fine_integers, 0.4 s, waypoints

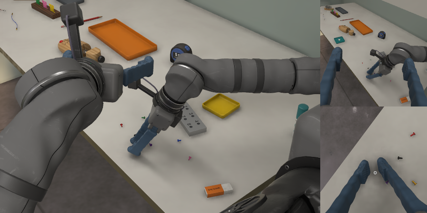R 624 15 18, 35 37 -86, 72 -69 0, 17. L 497 130 357, 70 -61 -36, -67 -74 -5, 124. Camera -71 410 726, 67 -45 -59, -58 -81 -3
62440,1504,1797,-26106,-11153,-7232,1664,49685,12970,35693,21553,-8766,15069,12400

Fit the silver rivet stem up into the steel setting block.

62479,1493,2102,-26093,-11153,-7268,1735,49707,12970,35680,21554,-8765,15066,12400
